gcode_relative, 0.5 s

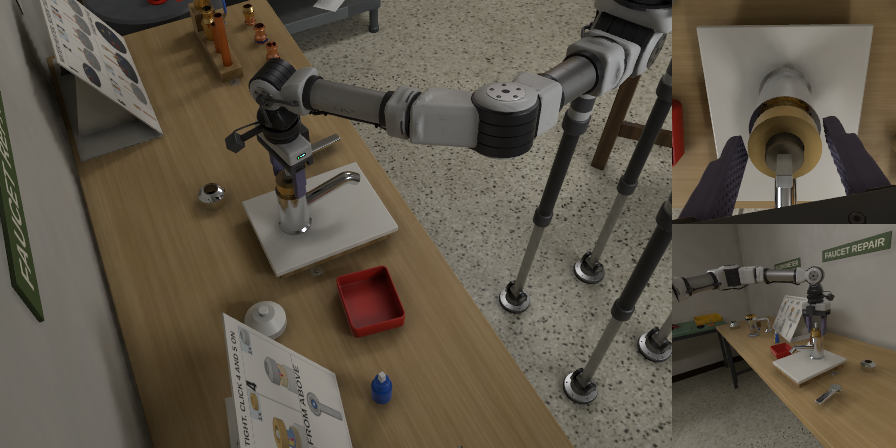R 822 -137 164, -1 1 -100, 21 -98 -1, 60. Base. Camera 1055 677 1068, -23 -59 -78, -91 41 -4

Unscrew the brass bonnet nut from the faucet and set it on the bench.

G91 G1 X-0.2 Y0.3 Z-1.8 A0.1 B-0.1 C-41.7 S19.6
